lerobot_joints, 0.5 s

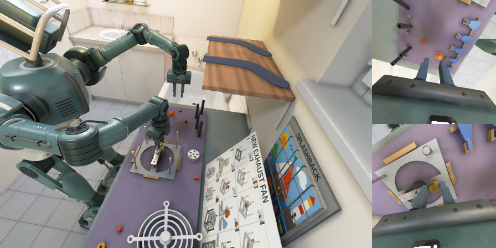R joints 100 13 -104 86 -79 79 -98, 467 -6 70, 0 0 -100, 19 98 0, 32. L joints 120 40 -113 88 -68 89 -42, 504 228 189, 0 1 -100, -99 -10 0, 26. Torso joints 326. Base. Camera 622 -532 675, -6 75 -66, 99 15 7
{"right_j1.pos": 100.4, "right_j2.pos": 12.8, "right_j3.pos": -104.3, "right_j4.pos": 86.0, "right_j5.pos": -78.6, "right_j6.pos": 79.0, "right_j7.pos": -98.1, "right_grip.pos": 29, "left_j1.pos": 119.7, "left_j2.pos": 40.2, "left_j3.pos": -112.9, "left_j4.pos": 87.5, "left_j5.pos": -68.3, "left_j6.pos": 88.8, "left_j7.pos": -41.6, "left_grip.pos": 23, "t1.pos": 326.1, "forward.pos": 0.0, "left.pos": 0.0, "turn_left.pos": 0.0}

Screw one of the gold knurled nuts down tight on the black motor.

{"right_j1.pos": 98.1, "right_j2.pos": 13.2, "right_j3.pos": -101.4, "right_j4.pos": 86.1, "right_j5.pos": -81.3, "right_j6.pos": 81.3, "right_j7.pos": -153.1, "right_grip.pos": 25, "left_j1.pos": 119.6, "left_j2.pos": 40.2, "left_j3.pos": -112.9, "left_j4.pos": 87.5, "left_j5.pos": -68.3, "left_j6.pos": 88.7, "left_j7.pos": -41.6, "left_grip.pos": 23, "t1.pos": 326.3, "forward.pos": 0.0, "left.pos": 0.0, "turn_left.pos": 0.0}
